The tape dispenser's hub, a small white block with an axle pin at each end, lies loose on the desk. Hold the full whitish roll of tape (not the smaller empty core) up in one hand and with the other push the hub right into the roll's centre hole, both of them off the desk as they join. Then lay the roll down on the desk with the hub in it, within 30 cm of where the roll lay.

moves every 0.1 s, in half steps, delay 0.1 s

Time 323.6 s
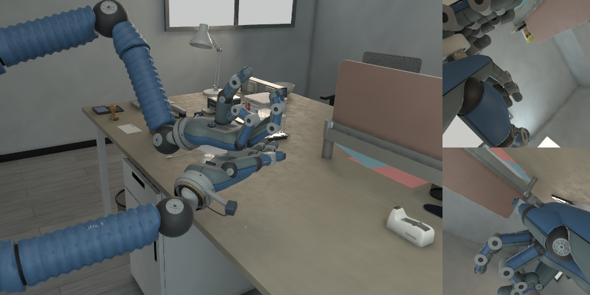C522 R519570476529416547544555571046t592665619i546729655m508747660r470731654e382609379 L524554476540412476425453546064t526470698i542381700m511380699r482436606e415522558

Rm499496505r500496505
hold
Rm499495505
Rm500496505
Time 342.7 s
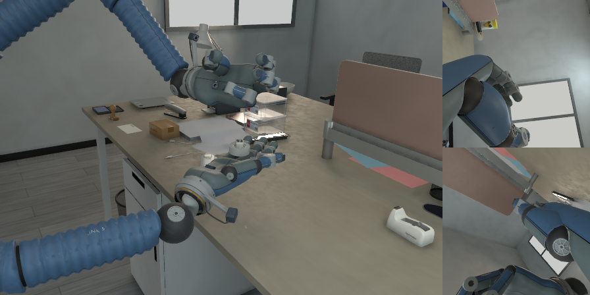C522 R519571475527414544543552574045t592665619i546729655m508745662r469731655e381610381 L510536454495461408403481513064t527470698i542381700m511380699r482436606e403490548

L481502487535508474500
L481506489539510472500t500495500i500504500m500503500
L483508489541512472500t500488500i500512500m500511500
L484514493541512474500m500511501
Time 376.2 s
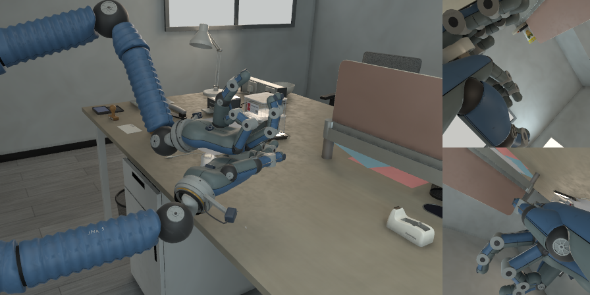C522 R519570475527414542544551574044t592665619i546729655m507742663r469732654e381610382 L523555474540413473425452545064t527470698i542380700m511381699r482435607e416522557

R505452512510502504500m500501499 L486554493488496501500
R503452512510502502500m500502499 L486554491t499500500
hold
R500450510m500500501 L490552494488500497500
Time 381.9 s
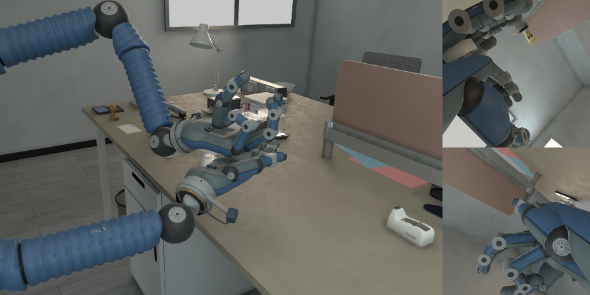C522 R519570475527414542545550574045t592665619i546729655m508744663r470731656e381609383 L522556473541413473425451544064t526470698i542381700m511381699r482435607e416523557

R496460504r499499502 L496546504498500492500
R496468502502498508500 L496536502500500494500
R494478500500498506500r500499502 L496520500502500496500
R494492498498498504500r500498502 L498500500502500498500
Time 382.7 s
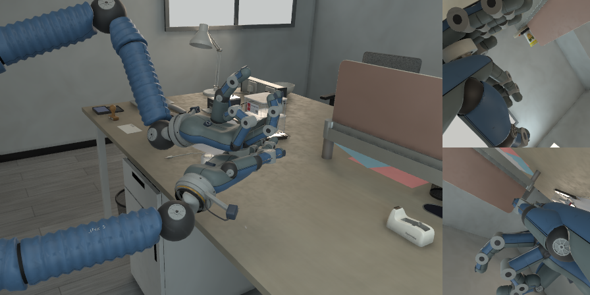C522 R518568475526413543544550575044t592665619i546729655m507743665r469729657e381609382 L522553473543415471426448543064t526470698i542380700m511381699r482435607e414519559

Rm500501498r500502498 L500458496
Rm500502497 L498464496e500488492
Rr500501499 L496474496i500499499
R496500496 L496484496500500500500
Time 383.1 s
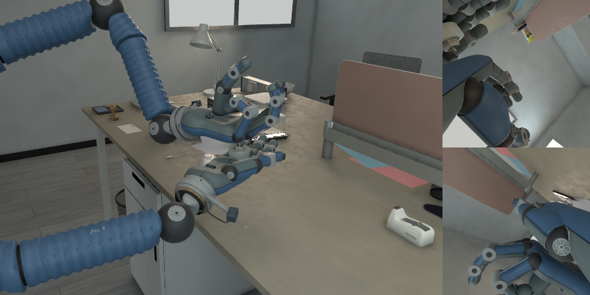C522 R519570475527414543543551574045t592665619i546729655m507744663r469731655e381609381 L523547472542414471425449543064t526470698i542380700m511381699r482435607e413517559

hold
hold
hold
Li500500501
hold
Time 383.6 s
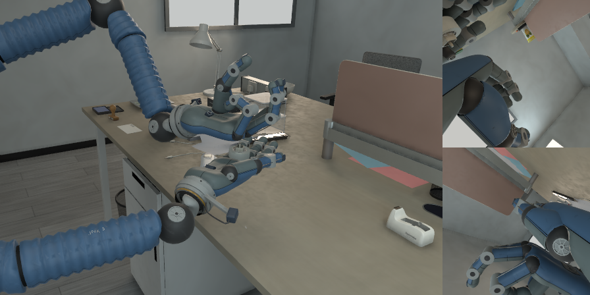C522 R519571475527414544543551574045t592665619i546729655m507744662r469731655e381610381 L523546472542414471425449543064t526470698i542380699m511381699r482435607e412515559

Li500501501
L494496496504500498500
L492496490510502494500
L485494481519502487500
L481492471529502481500
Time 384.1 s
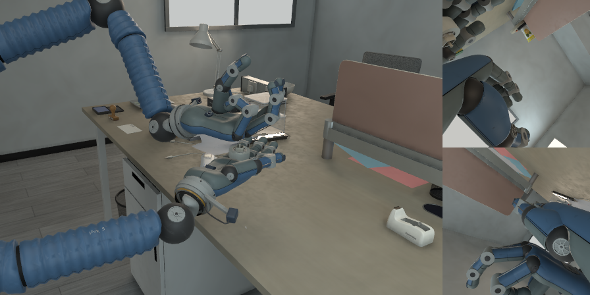C522 R519571475527414544543551574045t592665619i546729655m507744662r469731655e381610381 L522546471540414468425449542064t526470698i542380700m511381699r482435607e412515559

L476490465537502478500
L474490463541502476500
L474488463543502474500
L474486463543502474500
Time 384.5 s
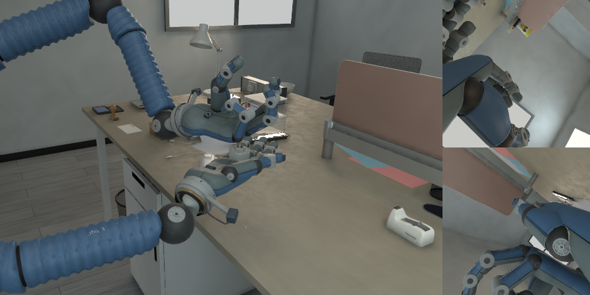C522 R519571474527414544543551574045t592665619i546729655m507744662r469731655e381610381 L518546465529418450419451533064t526470698i542380700m511381699r482435607e412512556

L476486465541502474500
L476488465541502474500
L476486465541502474500i500500499
L476482467541500474500
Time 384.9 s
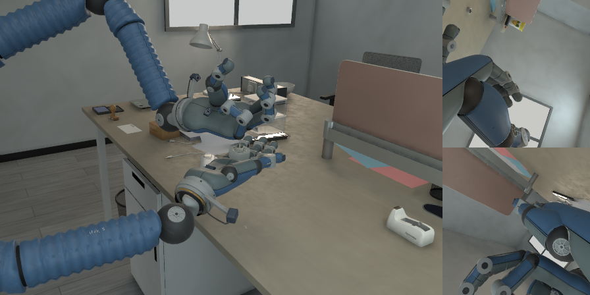C522 R519571475527414544543551574045t592665619i546729655m507744662r469731655e381610381 L514545458517429431413457523064t526470698i542380700m511381699r482435607e411506553

L478480469541500474500e492458464
L479478471541502474500
L479478473541504474500
L479480475541508472500
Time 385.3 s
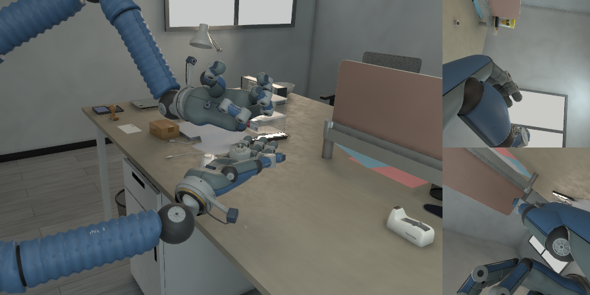C522 R519571475527414544543551574045t592665619i546729655m507745662r469731655e381610381 L510544452507446416407466514064t527470698i542380699m511381699r482435607e408497549

L481484479541510472500i500500501
L481486481541512472500
L483488485539512472500
L481490487539512474500
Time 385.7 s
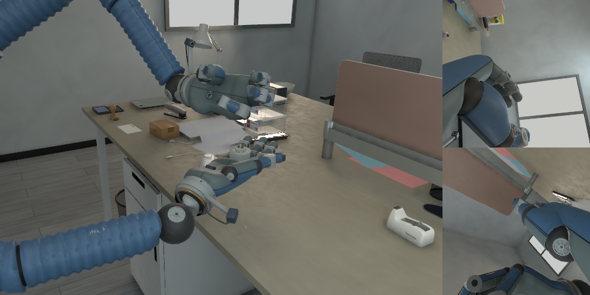C522 R519571475527414544543551574045t592665619i546729655m507745662r469731655e381609381 L506543448494468406403478513064t527470698i542380700m511381699r482435607e404489544

L483494489541514474500
L486498491541514476500
L488500493541514476500
L490506496541512476500i500500499
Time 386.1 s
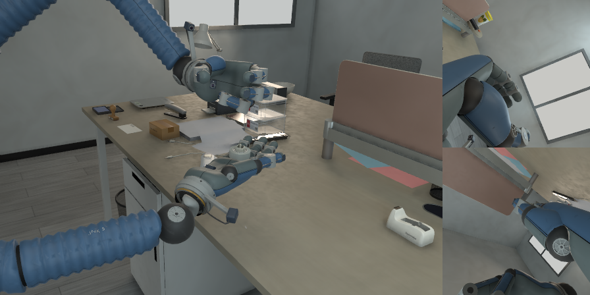C522 R519571475527414544543551574045t592665619i546729655m507745662r469731655e381609381 L503544446483492402402489517064t527470698i542380700m511381699r482435607e401483539

L492508500543512476500
L492514502543512478500
L494518506543512478500i500499500
L496522508543512478500
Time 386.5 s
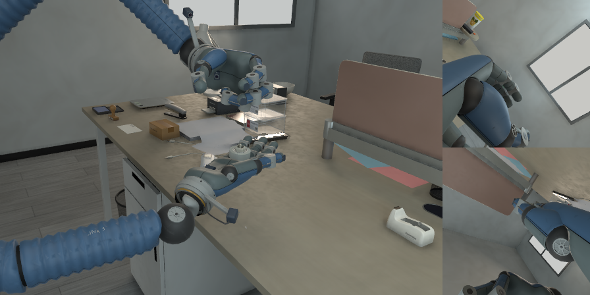C522 R519571475527414543543551574045t592665619i546729655m507745662r469731655e381609381 L502548447477519404403497523064t527470698i542381699m511381699r482435607e398477532

L498528510543512480500
L501530514545512480500
L501534516545512482500
L503536520545510480500
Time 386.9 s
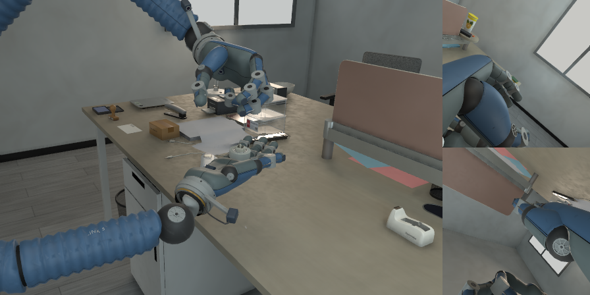C522 R519571475527414543543551574045t592665619i546729655m507745662r469731655e381609381 L502555450474545414404501530064t527470698i542380699m511381699r482435607e397474523

L503538522545510482500
L507538526547508482500e507506444
L507536528547508482500i499500501
L509534528547508482500
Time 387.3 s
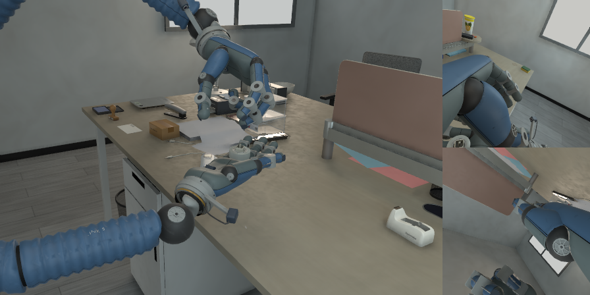C522 R519571475527414543543551574045t592665619i546729655m507745662r469731655e381610381 L504564455476568431407502535064t527470698i542380699m511381699r482435607e395471513

L510534532547508484500
L512532531547506484500i500501500
L514532535549506484500
L514528535549504484500
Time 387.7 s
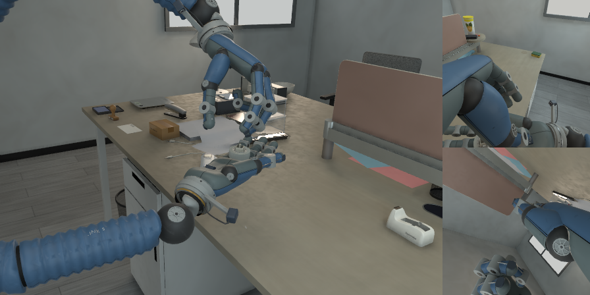C522 R519571474527414543543551574045t592665619i546729655m507745662r469731655e381610381 L506571461480586452408501540064t527470698i541380700m511381699r482435607e393470503

L514524537549504484500i501500499
L514522537549504484500e500518426
L516518537547502484500
L518518539549502484500
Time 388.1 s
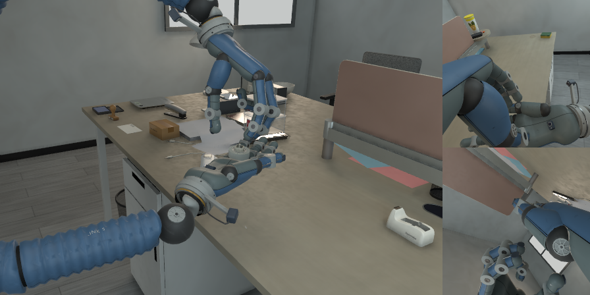C522 R519571474527414543543551574045t592665619i546729655m507745662r469731655e381610382 L510576470488597478409498542064t527470698i542380699m511381699r482435607e391470490

L516518537545502486500
L511520529537502488500
L507524520526500491500
L502526510
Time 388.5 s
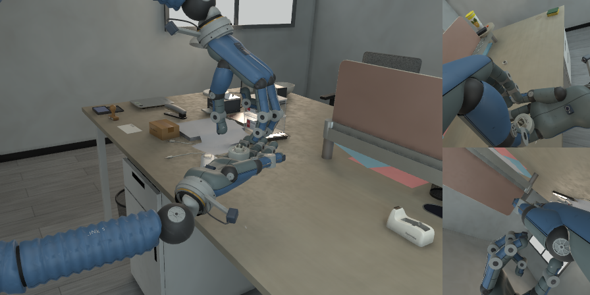C522 R519571474527414543543551574045t592665619i546729655m507745662r469731655e381610382 L513580477495600502409495542064t527470698i542380699m511381699r482435607e388472478

L498520504i500500501
L498510502
L496500500502500498500
L496496498
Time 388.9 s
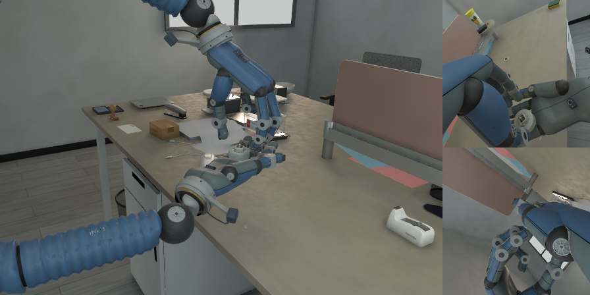C522 R519571475527414544543551574045t592665619i546729655m507745662r469731655e381610381 L514584478497600506409495541064t527470698i542380700m511381699r482435607e389474475

hold
L496496496500500500500i500500499
hold
hold
hold
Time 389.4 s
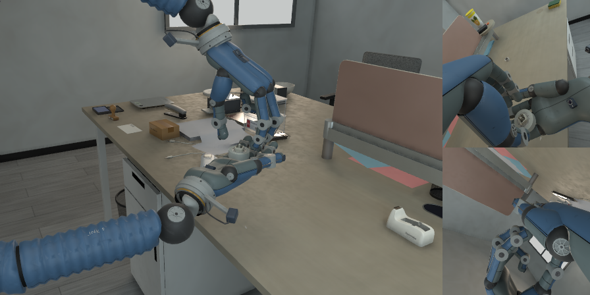C522 R519571474527414544543551574045t592665619i546729655m507745662r469731655e381610381 L514584478497600507409495541064t527470698i542380699m511381699r482435607e388474474

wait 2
L496508500i500499500
L496522500i500500501e529520511
L496532500i500501501e531522513
L496534500e531522513
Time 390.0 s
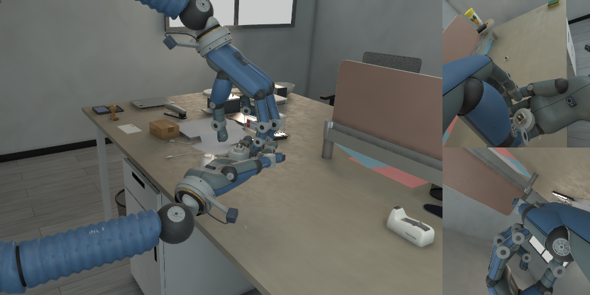C522 R519571474527414544543551574045t592665619i546729655m507745662r469731655e381610381 L514586478497600507409495541064t527470698i542380700m511381699r482435607e389474474

L494526500
L494520500500500500500
L496512498
Li500500499
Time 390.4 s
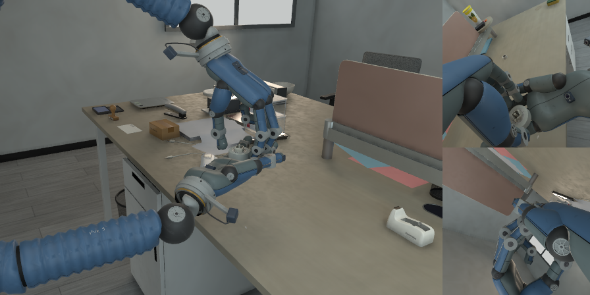C522 R519571475527414544543551574045t592665619i546729655m507745662r469731655e381610381 L513591479497600506409495541063t527470698i542381700m511381699r482435607e390475476

L496504498
Ri501500500
Li500499500
Lt500496500i500503500m500504500
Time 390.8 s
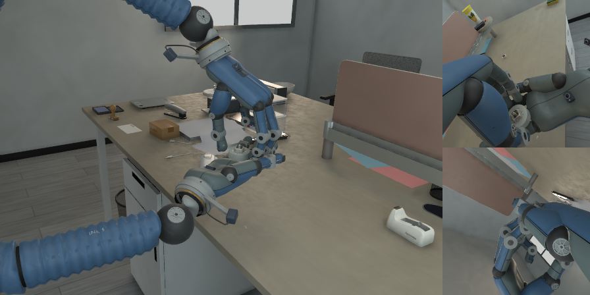C522 R519571474528414543543551574045t592665619i547729654m507745662r469731655e381610381 L513592479497600506409495541063t527470698i542381699m511381699r482435607e391475476

L496498498500500502500t500495500
R496492498 Li500504500m500505500
Lt499496500i500504500m500504500
Ri500501499 Lt499496500m500504500
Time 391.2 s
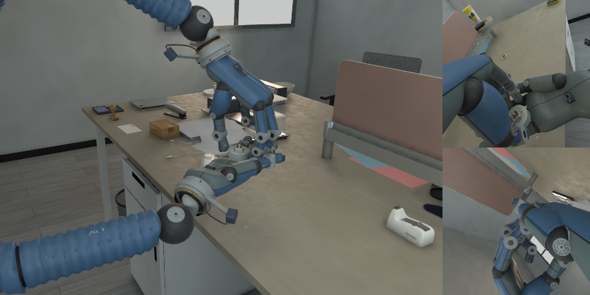C522 R519571475528414543543551574045t592665619i547729654m507745662r469731655e381610381 L513592479497600506409495541055t527466698i542383699m511386699r482435607e391475476

Lt500496500i500504500m500504500
Lt500501500i500504500m500504500
Lt500501500i500504500m500499500
Ri499499501 Li500504500
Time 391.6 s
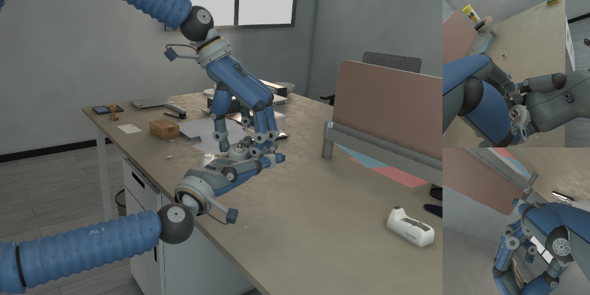C522 R519571475528414543543551574046t592665619i547730653m507745662r469731655e381610381 L513592479496600506409494541050t526464698i542388699m511389700r482435607e391475476

Li500504500
Lt500499500i500499500
Rm501500500 Lt501494499i499500500m500503499r500500498
Lt501490498i499502499m500505499r500500495
Ri501500500 Lt501489498i500504499m500506499
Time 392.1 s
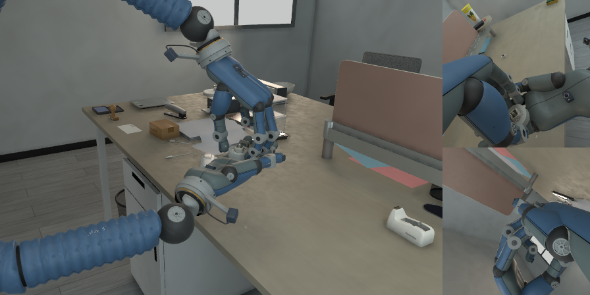C522 R519571475527414544543551574045t592665619i546729654m508745662r469731655e381610382 L513593479496600506409494541049t526463698i542390699m511388699r482435606e391475476

Lr500500495
Lr500500495
Lr500499495
Rm499500501 Lt500490499r500499496
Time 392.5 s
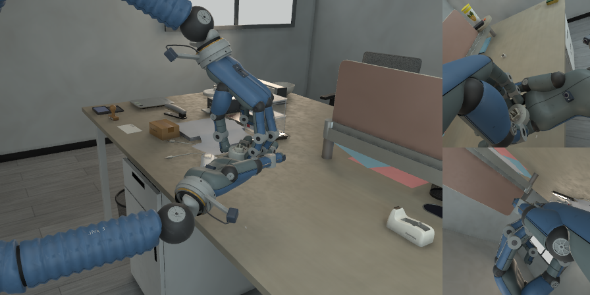C522 R519571475527414544543551574045t592665619i547729654m508745662r469731655e381610382 L513593479496600506409494541046t527462698i542390699m511389699r482435599e391475476

Li499504500r500499496
Lr500499496
Rm499500500 Lt501489498i499505499m500506498r500499496
Rm500501499 L498496500
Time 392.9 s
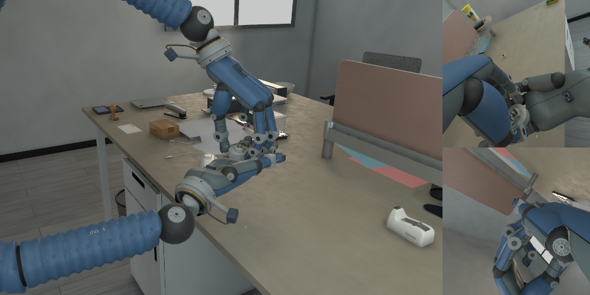C522 R519571475527414544543551574045t592665619i547729654m508745663r469731655e381610382 L513592478496600506409494541046t527461698i542390700m511389700r482434594e391475476

L498492500i499506499r500498498
Rm500501499 L496490504500500498500
Rm500499501 L495490512
L493492518498500498500
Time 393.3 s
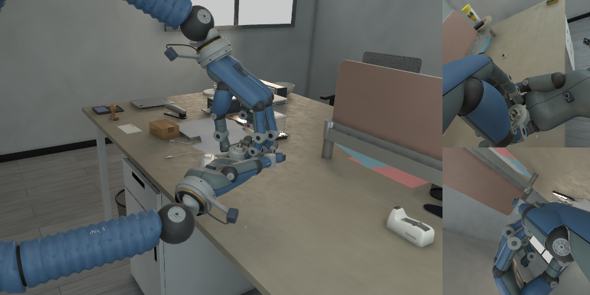C522 R519571475527414543543551574046t592665619i547729654m507746661r469731655e381610382 L513592479496600506409494541046t527462698i542391700m511389699r482432591e391475476

Rm500499501 L491496520498500498500
L493500516498500498500
L494502508
hold
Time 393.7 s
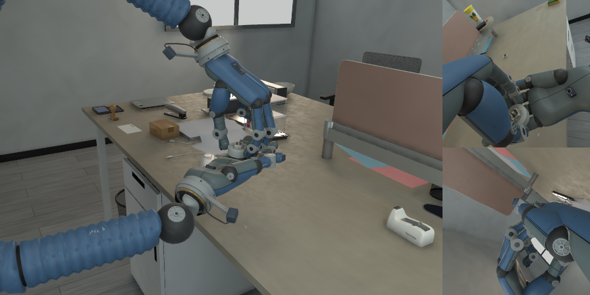C522 R519571475527414544543551574045t592665619i547729654m507745662r469731655e381610382 L513592482497600505409496541046t527462698i542391700m511389699r482432590e391474479

Rm500500499
Lt500490498i500504499m500505499r500500501
Rm501500500 Lt500497499i500498500m500499500r500502506
Lt500505500i500492500m500494500r500502508
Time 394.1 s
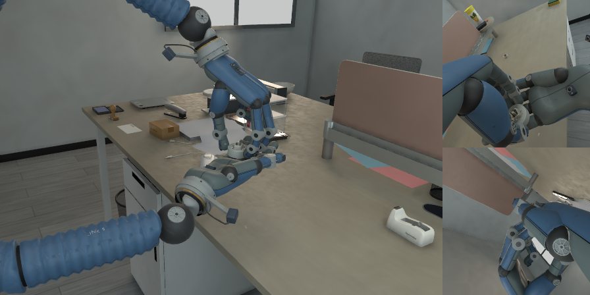C522 R519571474527414543543551574045t592665619i547729654m507745662r469731655e381610382 L513592482498600505409496541046t527462698i542391700m511389699r482432591e391473480

Rm500499501 Lt500508500i500491500m500492500r500504512
Lt500509500i500492500m500493500r500502510
Lt500505500i500495500m500497500r500501507
Lt500501500i500497500
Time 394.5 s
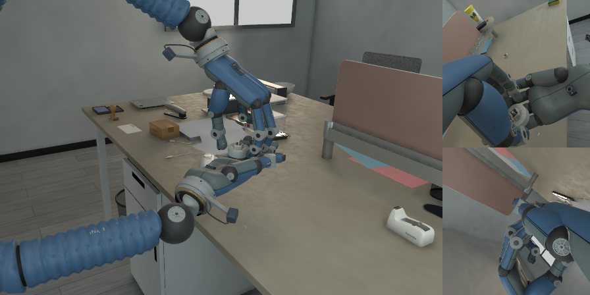C522 R519571475527414544543551574045t592665619i547729654m508744663r469731655e381610382 L513592482498600505409496541062t527469698i542381700m511381700r482436604e391473480

Ri499500500
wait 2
L498486498
L498472498
L498452496e504504494
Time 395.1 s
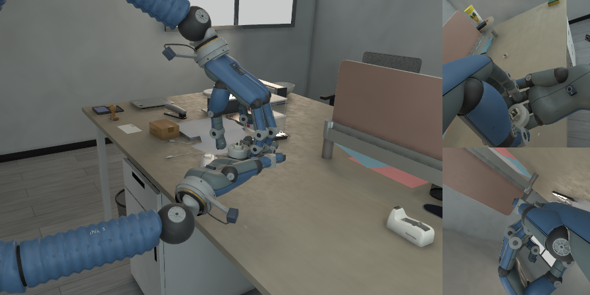C522 R519571475527414544543551574045t592665619i547729654m508744662r469731655e381609382 L513592482498600505409496541064t527470698i542379700m511380699r482436607e391473480

L498438494e500502494
L493436488494500502500
L489444483484500505500i500501500
L487458473470500509500
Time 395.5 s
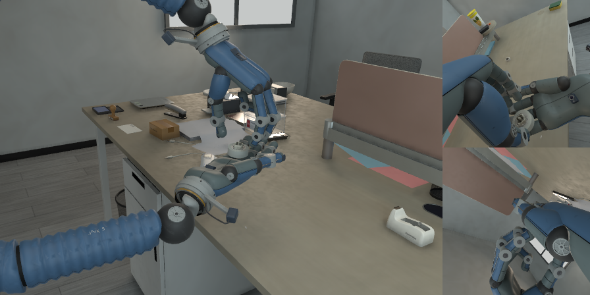C522 R519571474527414544543551574045t592665619i546729654m508744662r469731655e381609382 L512583481497600503409496541064t527470698i542379700m511380699r482436607e388471479

L484468465461500512500
L482472459455498514500
L480474457453498516500i500501500
L480470455453496516500e536514580
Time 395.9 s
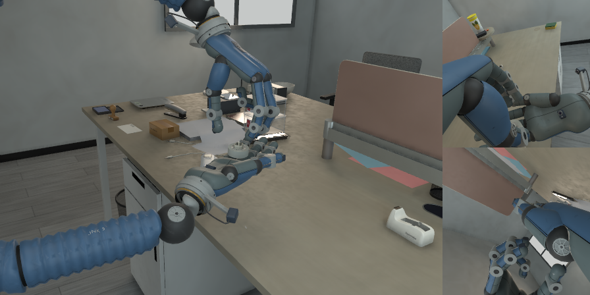C522 R519571475527414544543552574045t592665619i546729654m508744662r469731655e381609382 L510578474491598482409499541064t527470698i542380700m511380699r482436607e389469487

L480468457453496516500
L480466459451494516500
L482464461451494516500
L482462461451494516500
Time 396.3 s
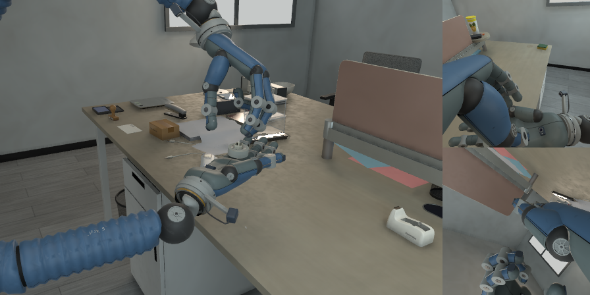C522 R519571475528414544543552574045t592665619i546729654m508744662r469731655e381610381 L507572466483588457408501539064t527470698i542380700m511380699r482436607e392469500

L484460463453494516500
L486458465453492516500
L486456467453492516500
L488454469453490516500e529528565
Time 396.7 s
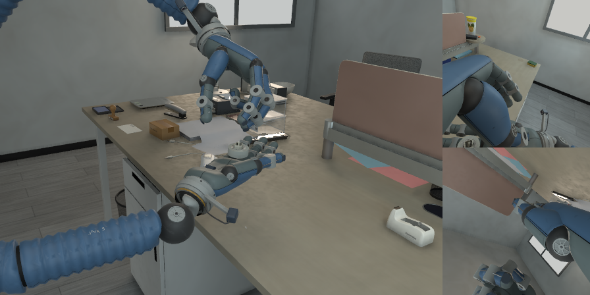C522 R519571475527414544543552574045t592665619i546729654m508744662r469731655e381610381 L504565458477572434406503535064t527470698i542380700m511380699r482436607e394470510

L491454470455490518500e527530563
L493454474455490518500
L493456476455490518500
L495460478455488518500
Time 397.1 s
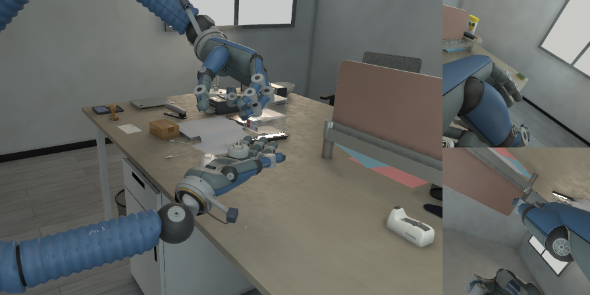C522 R519571475527414544543552574045t592665619i546729654m508744662r469731655e381609381 L503556453475549417404502529064t527470698i542380700m511380699r482436607e396472521

L495464482455488518500
L497468486455486520500
L499470488455488520500
L502476490457488522500
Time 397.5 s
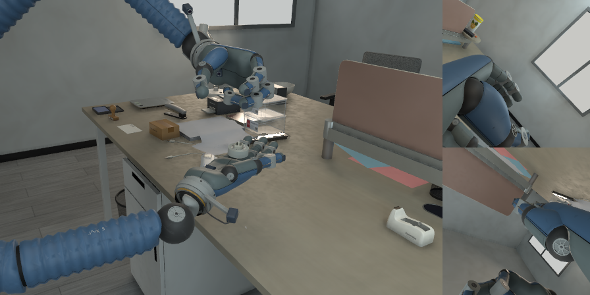C522 R519571475527414544543552574045t592665619i546729654m508744662r469731655e381610381 L503550449478523405403498522063t527470698i542380700m511380699r482436607e397476530

L504482492457488522500
L506486496459486522500
L508490500459486522500
L508494504459486524500
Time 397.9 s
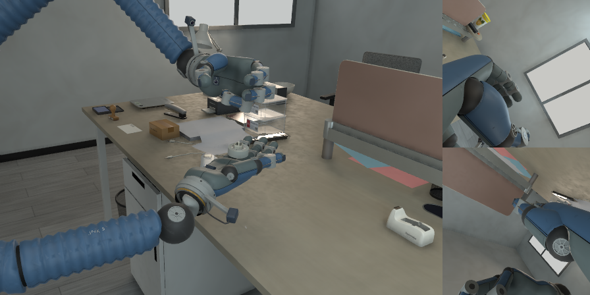C522 R519571475527414544543552574045t592665619i546729654m508744662r469731655e381610381 L505545448484497401402490517063t527470698i542380700m511380699r482436607e400481537

L508498504459486524500
L510500508459486526500
L512504509461488526500
L515506513461488526500
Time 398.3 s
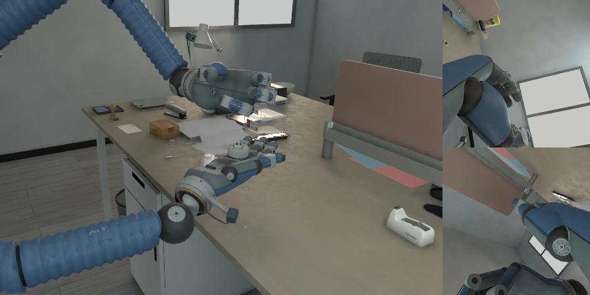C522 R519571475527414544543552574045t592665619i546729654m508744662r469731655e381610381 L508544449494472404403480512063t527470698i542380700m511380699r482436607e403487543

L515510513461488526500
L515510517461490526500
L515512521459494526500i499500500
L513514523459498526500
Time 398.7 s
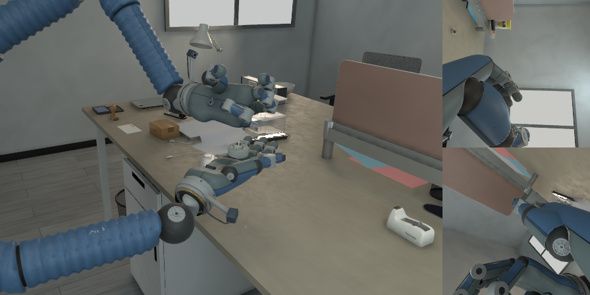C522 R519571475527414544543552574045t592665619i546729654m508744662r469731655e381610381 L511544453506450413406468512063t527470698i542380700m511380699r482436607e407495547

L515516525459498526500
L515512527459498526500
L515508529459498526500i501500500
L516506531459498526500
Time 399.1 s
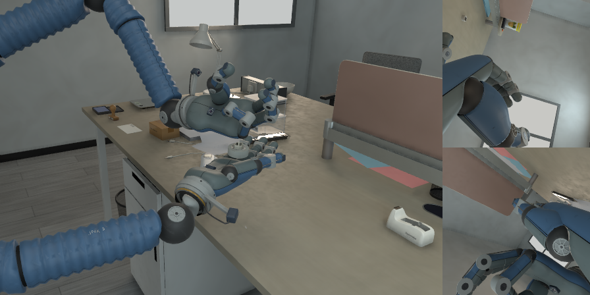C522 R519571475528414544543552574045t592665619i546729654m508744662r469731655e381610381 L515546458516432428411458520064t527470698i541380700m511380699r482436607e410503551

L518506531459498526500
L520506533459498526500
L520504535459498524500
L518502535459498524500
